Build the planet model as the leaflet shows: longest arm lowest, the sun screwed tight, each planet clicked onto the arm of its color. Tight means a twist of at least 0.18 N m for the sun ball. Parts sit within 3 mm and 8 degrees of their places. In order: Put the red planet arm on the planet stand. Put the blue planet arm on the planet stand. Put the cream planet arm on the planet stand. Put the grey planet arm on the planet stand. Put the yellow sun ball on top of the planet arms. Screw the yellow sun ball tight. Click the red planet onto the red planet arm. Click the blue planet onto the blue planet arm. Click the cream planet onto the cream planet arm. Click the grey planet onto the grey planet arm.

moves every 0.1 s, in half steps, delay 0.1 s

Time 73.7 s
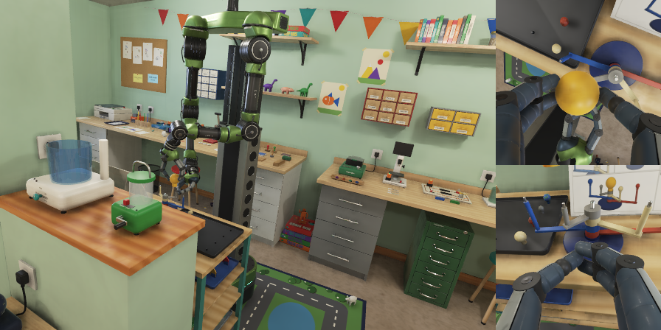C517 R427656608470538413405500533000t500497644i512505646m488505646e416564709 L421628584525597495405525518041t500530645i512471646m488471647e506567616

L455532525
L484530511501498502500
hold
L501506502
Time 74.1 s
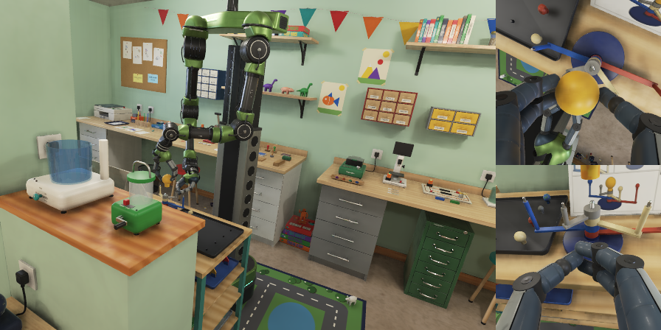C517 R427656608470538413405500533000t500497644i512505646m488505646e416564709 L413632589525597496405525516041t500530645i512471646m488471647e499566613

hold
hold
R496510484 L497516495
R488518466 L492532490
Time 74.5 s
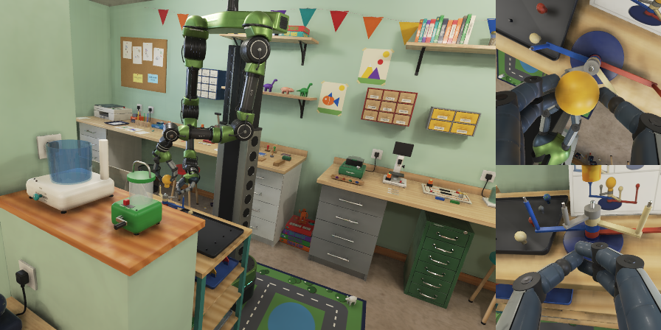C517 R427656608470538413405500533000t500497644i512505646m488505646e416564709 L413632589524597496404524516041t500530645i512471646m488471647e499566613

R481528442 L492542490
R477536430500500500500 L496542493
R482538439 L500534496
R486538458 L499526498
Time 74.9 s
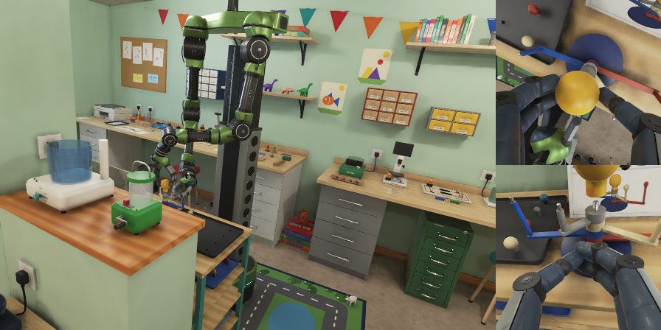C517 R424660599470537412405500533000t500497644i512505646m488505646e420566700 L412639587524597496404525516041t500530645i512471646m488471647e496566613

R494532481 L500520500
R499524494 L501516502
L502516503
hold
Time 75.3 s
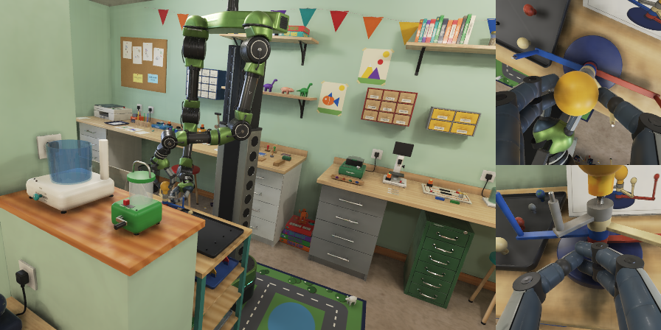C517 R423664595470537412405500532000t500497644i512505646m488505646e421567687 L412641587524597496404524516041t500528645i512470646m488470647e495566612

Rm500498500 L504514503t500492498m500511497
hold
hold
L505500504
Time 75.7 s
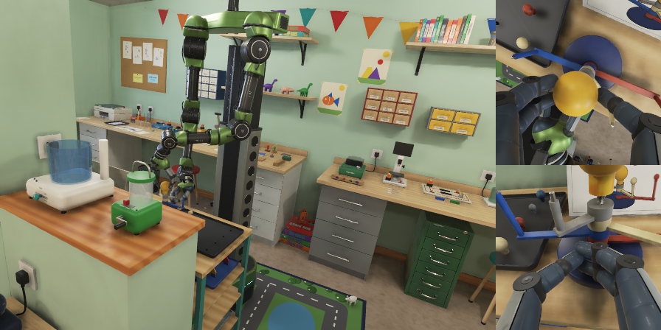C517 R423664595470537412405500532000t500497644i512505646m488505646e421567686 L411641587524597496404525516041t500528644i512470646m488469646e495566612

L505488504
L505488504
hold
hold
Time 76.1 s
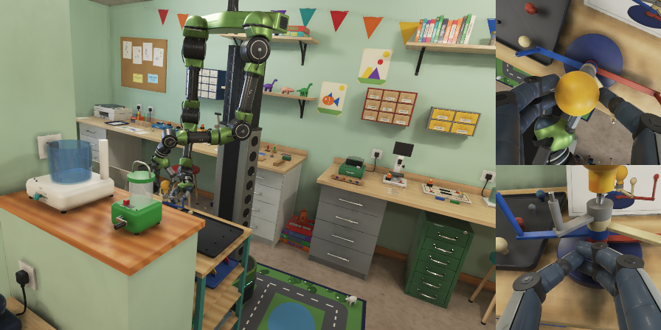C517 R423664595470537412405500533000t500497644i512505646m488505646e421567686 L412640587524597496404525516041t500529645i512471646m488470646e496566613

hold
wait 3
L502504499
L501508497
L501512497
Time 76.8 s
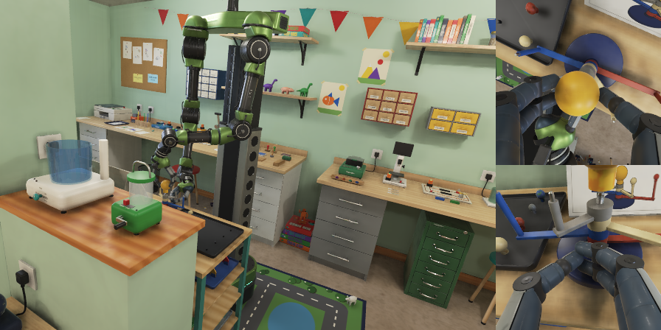C517 R423664595470537412405500532000t500497644i512505646m488505646e421567686 L412639587524597496404524516041t500529645i512471646m488471646e496566613

L499514498
L500516500
L501514502
L503510501
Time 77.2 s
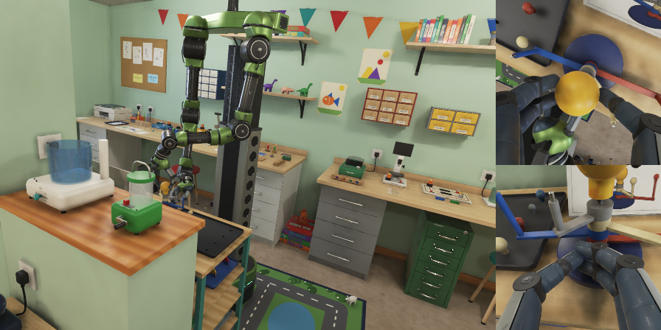C517 R423664595470537412405500533000t500497644i512505646m488505646e421567686 L412642587524597496404525516041t500529645i512471646m488471646e496566612

hold
hold
hold
Lt500490498m500508499
